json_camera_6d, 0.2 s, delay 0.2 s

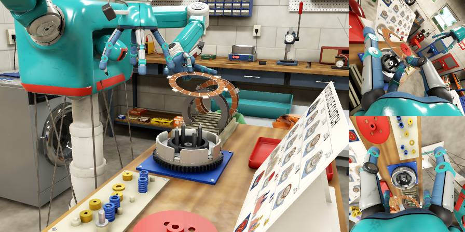R -80 -111 716, -3 96 28, -24 -28 93, 126, tips 0 -73 123, 72 0 123, 0 72 123, -72 0 123. L 48 -135 1028, 21 43 -88, 7 -90 -42, 0, tips 0 5 122, 81 0 120, 0 -5 122, -75 0 121. Base. Camera 1242, 2 -96 -28
{"right": {"position": [-0.080, -0.111, 0.716], "rotation": [-0.971, 0.039, -0.234, -0.236, -0.278, 0.931], "gripper": 0.126, "thumb": [0.000, -0.073, 0.123], "index": [0.072, 0.000, 0.123], "middle": [0.000, 0.072, 0.123], "ring": [-0.072, 0.000, 0.123]}, "left": {"position": [0.048, -0.135, 1.028], "rotation": [0.975, -0.030, 0.222, 0.069, -0.903, -0.424], "gripper": 0.000, "thumb": [0.000, 0.005, 0.122], "index": [0.081, 0.000, 0.120], "middle": [0.000, -0.005, 0.122], "ring": [-0.075, 0.000, 0.121]}, "base": [0.000, 0.000, 0.000]}

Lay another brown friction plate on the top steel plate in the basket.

{"right": {"position": [-0.080, -0.112, 0.716], "rotation": [-0.971, 0.040, -0.234, -0.236, -0.278, 0.931], "gripper": 0.126, "thumb": [0.000, -0.073, 0.123], "index": [0.072, 0.000, 0.123], "middle": [0.000, 0.072, 0.123], "ring": [-0.072, 0.000, 0.123]}, "left": {"position": [0.006, -0.065, 0.982], "rotation": [0.838, -0.151, 0.524, 0.034, -0.944, -0.327], "gripper": 0.000, "thumb": [0.000, -0.020, 0.100], "index": [0.085, 0.000, 0.117], "middle": [0.000, 0.029, 0.087], "ring": [-0.075, 0.000, 0.122]}, "base": [0.000, 0.000, 0.000]}
